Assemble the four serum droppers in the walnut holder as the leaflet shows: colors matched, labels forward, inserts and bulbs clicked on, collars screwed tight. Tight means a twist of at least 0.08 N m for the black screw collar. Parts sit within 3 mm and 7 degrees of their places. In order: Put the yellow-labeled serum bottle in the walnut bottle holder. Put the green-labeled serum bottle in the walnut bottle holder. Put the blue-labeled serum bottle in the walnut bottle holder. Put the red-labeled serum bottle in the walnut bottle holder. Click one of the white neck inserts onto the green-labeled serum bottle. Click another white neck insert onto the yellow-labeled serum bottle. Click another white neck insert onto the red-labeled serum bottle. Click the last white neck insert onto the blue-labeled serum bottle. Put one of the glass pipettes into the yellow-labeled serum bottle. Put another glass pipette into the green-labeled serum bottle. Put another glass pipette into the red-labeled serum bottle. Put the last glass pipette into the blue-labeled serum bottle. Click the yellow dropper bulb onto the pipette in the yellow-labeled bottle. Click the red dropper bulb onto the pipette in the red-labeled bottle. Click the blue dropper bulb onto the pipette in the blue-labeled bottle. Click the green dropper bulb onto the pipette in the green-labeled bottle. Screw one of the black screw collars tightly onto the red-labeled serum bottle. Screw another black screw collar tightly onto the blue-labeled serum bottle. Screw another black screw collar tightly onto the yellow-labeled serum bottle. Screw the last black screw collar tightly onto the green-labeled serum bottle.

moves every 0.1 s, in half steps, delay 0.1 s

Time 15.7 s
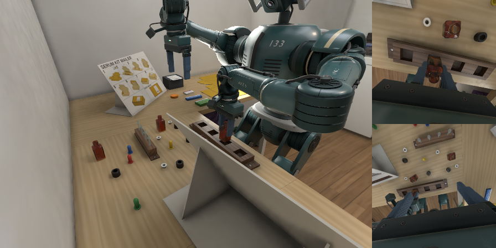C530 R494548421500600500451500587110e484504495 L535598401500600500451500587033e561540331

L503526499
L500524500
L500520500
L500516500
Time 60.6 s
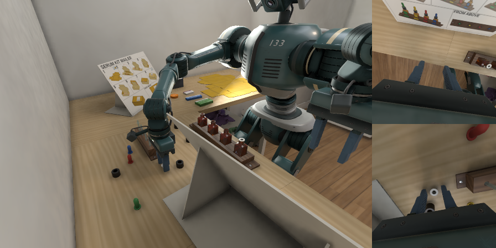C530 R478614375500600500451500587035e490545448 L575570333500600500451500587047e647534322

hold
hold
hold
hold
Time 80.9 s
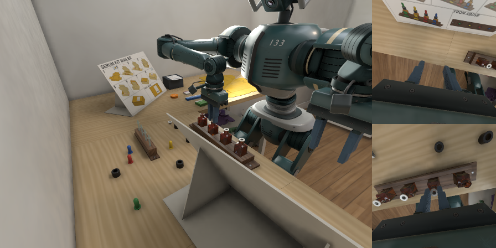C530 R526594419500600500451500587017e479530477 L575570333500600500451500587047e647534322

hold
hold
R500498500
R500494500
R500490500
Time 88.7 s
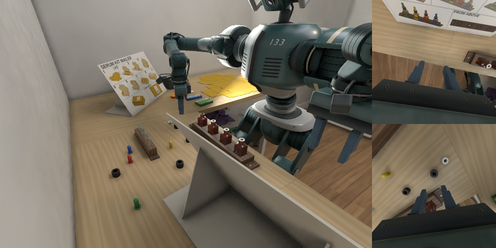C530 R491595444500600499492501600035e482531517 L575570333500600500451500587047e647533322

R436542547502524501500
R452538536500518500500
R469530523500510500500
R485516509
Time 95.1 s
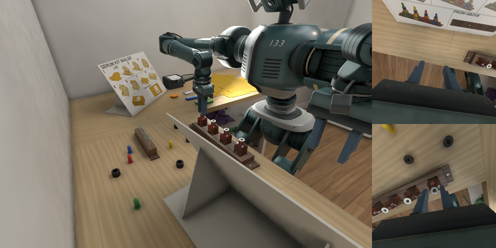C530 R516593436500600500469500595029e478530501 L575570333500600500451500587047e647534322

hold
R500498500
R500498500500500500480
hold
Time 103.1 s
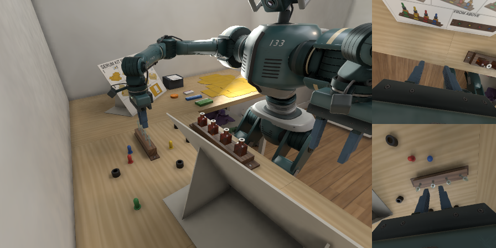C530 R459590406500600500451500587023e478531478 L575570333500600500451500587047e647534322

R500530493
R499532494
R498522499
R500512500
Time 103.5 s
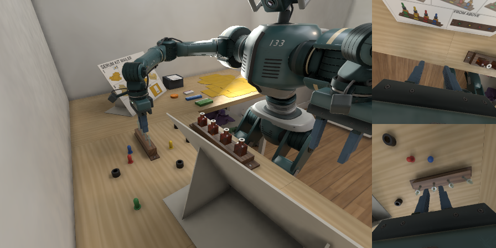C530 R458595405500600500451500587023e478533477 L575570332500600500451500587047e647534322

hold
hold
R500500500500500500477
hold
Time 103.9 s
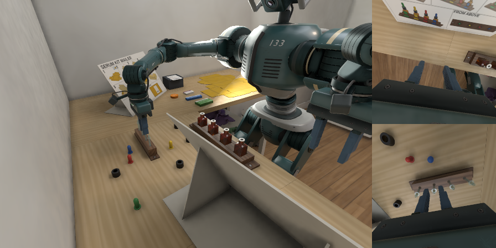C530 R458596405500600500451500587023e478534477 L575570333500600500451500587047e647534322

hold
hold
hold
hold
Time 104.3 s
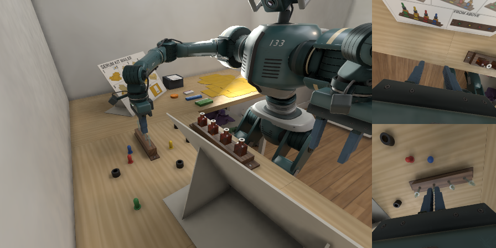C530 R458596405500600500451500587005e478534477 L575570333500600500451500587047e647534322

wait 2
R500478500
R500456500
R503444499
R508444498
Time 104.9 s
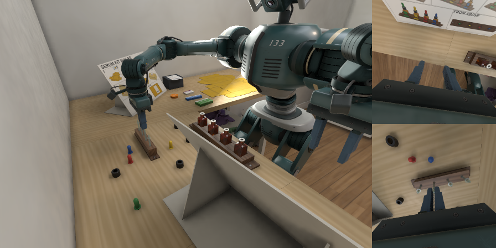C530 R458590405500600500451500587005e478532478 L575570333500600500451500587047e647534322

R527446498
R553450498
R576458495e503470511
R590464495
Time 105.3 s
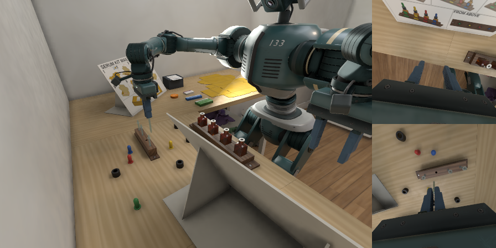C530 R466579404500600500451500587005e479526479 L575570333500600500451500587047e647534322

R599470495
R600474494
R601478492
R603482493
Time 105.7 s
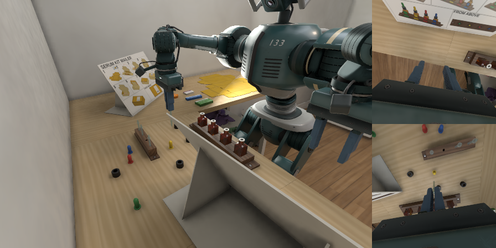C530 R488573403499600500451500587005e479521479 L575570333500600500451500587047e647534322

R605486494
R605488494e512478470
R603494493
R603498493
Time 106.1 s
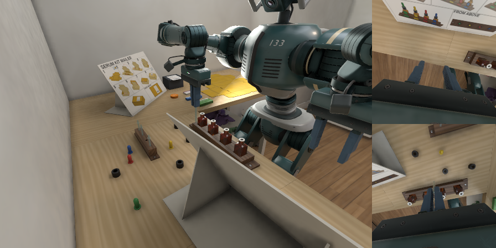C530 R510570402499600500451499587005e481517473 L575570333500600500451500587047e647534322

R603506493498500499500
R596512493
R573516496
R549518497
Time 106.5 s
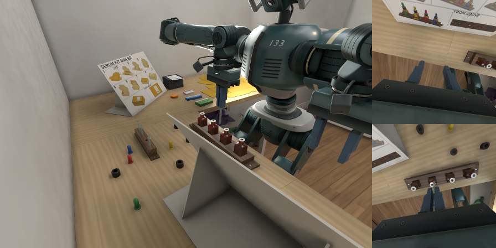C530 R531571401499600500451500587005e485515463 L575570333500600500451500587047e647534322

R523512500
R507504500
hold
hold
hold
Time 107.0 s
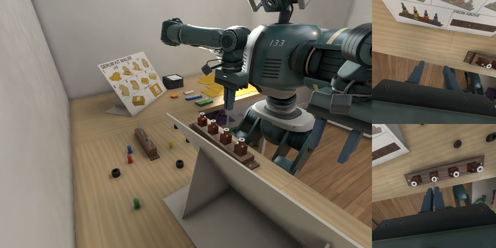C530 R536573401500600500451500587005e487515459 L575570333500600500451500587047e647534322

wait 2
R497514501
R496530502
R497540501
R497544501
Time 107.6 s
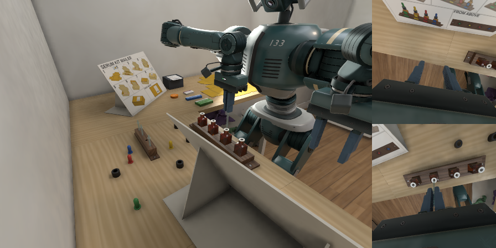C530 R536577401500600500451500587005e486517459 L575570333500600500451500587047e647534322

R500548500
R500548500e499518494
R500544500
R500538500
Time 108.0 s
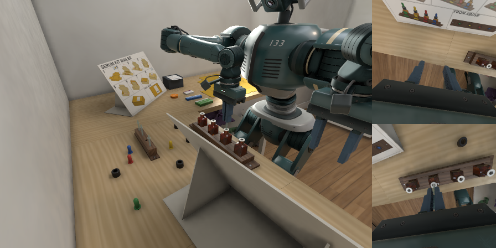C530 R535587401500600500451500587005e486522458 L575570333500600500451500587047e647534322

R500528500
R500518500
R500510500
hold
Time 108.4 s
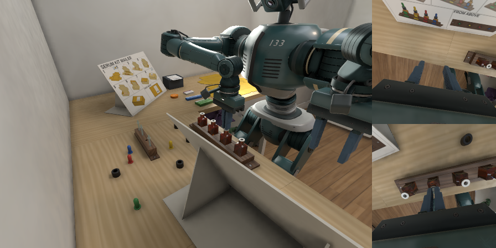C530 R535593401500600500451500587005e486525457 L575570333500600500451500587047e647534322

hold
R500502500500500500513
hold
hold
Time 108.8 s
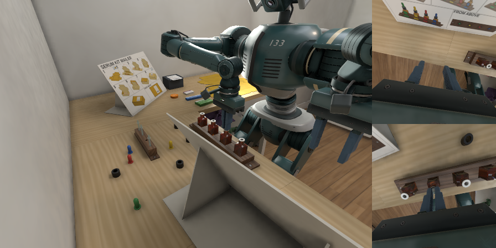C530 R535593401500600500451500587011e486525457 L575570333500600500451500587047e647534322

hold
hold
hold
R500480500500500500506
R497464501
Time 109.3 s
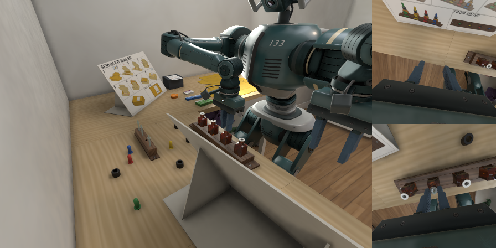C530 R535593402500600500451500587018e486525457 L575570333500600500451500587047e647534322

R484460499
R468464499
R439468496
R416476495
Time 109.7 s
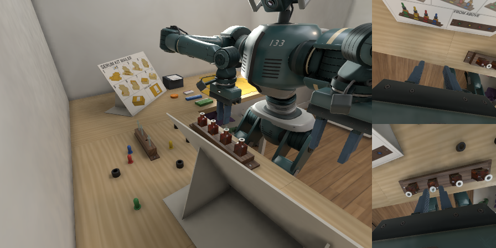C530 R530585401500600500451500587024e485521460 L575570333500600500451500587047e647534322

R403484494
R400492495
R400496495
R400500495
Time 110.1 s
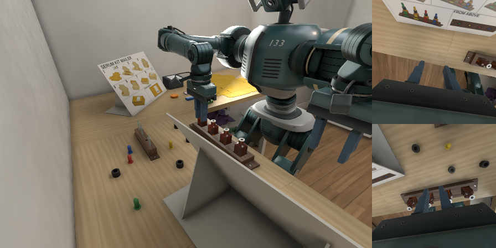C530 R510582399500600500451501587024e481522469 L575570333500600500451500587047e647534322

R398504494502500501500e495504516
R398508494e498504508
R400512495
R402518496
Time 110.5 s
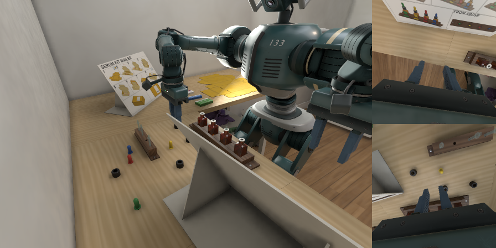C530 R487583398500600500451500587024e480523473 L575570333500600500451500587047e647534322

R405524493
R413528493
R432528496
R457524497
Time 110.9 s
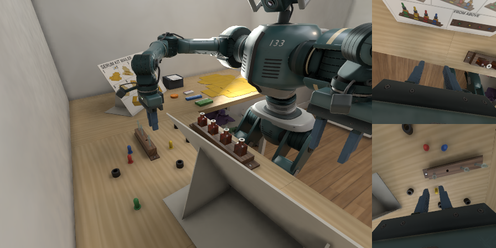C530 R468588397500600500451500587024e480528471 L575570332500600500451500587047e647534322

R480514497
R494504499
hold
hold
hold
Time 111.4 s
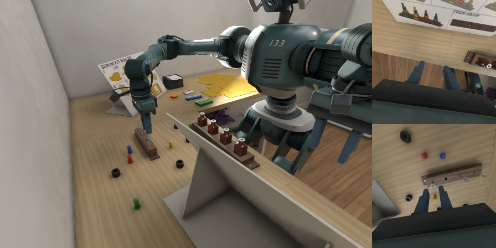C530 R464590396500600500451500587024e480530470 L575570333500600500451500587047e647534322

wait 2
R500514496
R501528491
R501530494
R501524498
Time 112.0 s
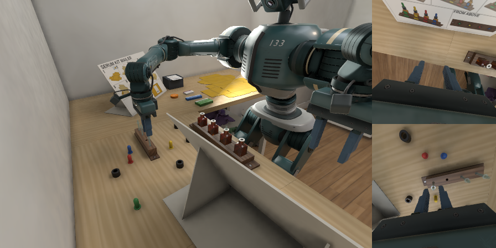C530 R464593395500600500451500587024e480531469 L575570333500600500451500587047e647534322

hold
R500504500
hold
R500500500500500500476
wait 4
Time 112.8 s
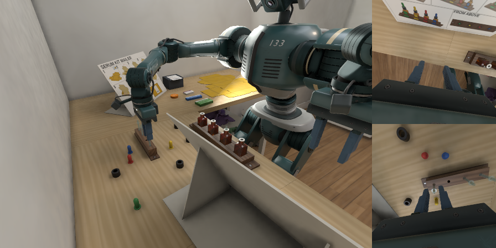C530 R464596395500600500451500587024e480533468 L575570333500600500451500587047e647534322

hold
hold
hold
hold
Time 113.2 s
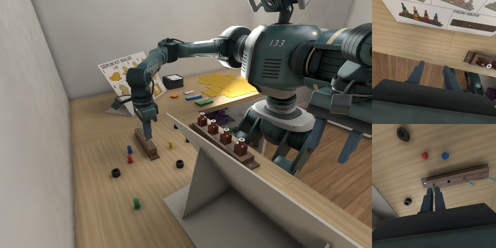C530 R464596395500600500451500587006e480533468 L575570333500600500451500587047e647534322

hold
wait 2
R500478500
R500454500
R503440499
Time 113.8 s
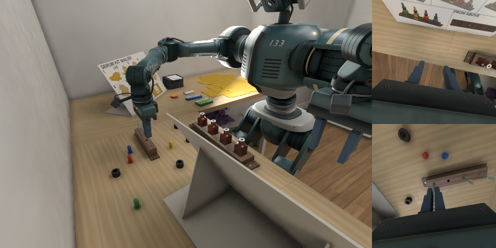C530 R464593395500600500451500587005e480532468 L575570333500600500451500587047e647534322

R510442499
R533446497
R559452492
R583458488
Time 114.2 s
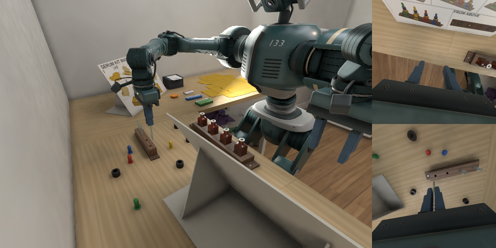C530 R469581394500600500451500587005e481526469 L575570333500600500451500587047e647534322

R597466484
R604472484e509474485
R604476484e513472480
R605480485
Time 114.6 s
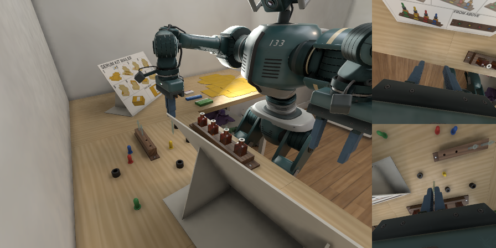C530 R490574392499600500451499587005e482521467 L575570333500600500451500587047e647534322

R607482483
R607486483
R607490483
R605494485
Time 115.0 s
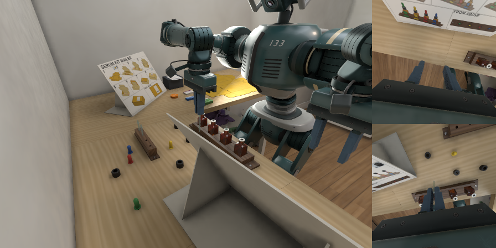C530 R513570388499600500451499587005e486516460 L575570333500600500451500587047e647534321

R605498485
R605506485498500499500
R599514484
R577518489
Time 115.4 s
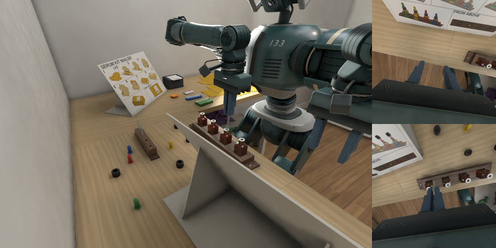C530 R536571386499600500451500587005e493514449 L575570333500600500451500587047e647534321

R552518492
R525512497
hold
hold
